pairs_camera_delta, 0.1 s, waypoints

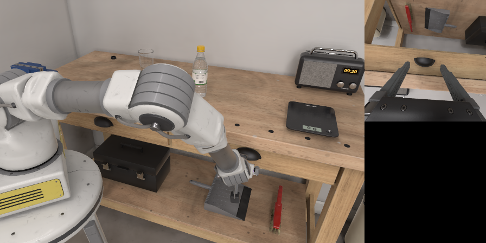R 200 146 924, 29 9 95, -94 -18 30, 80. Camera 699, 0 -85 -52

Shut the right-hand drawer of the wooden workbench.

done
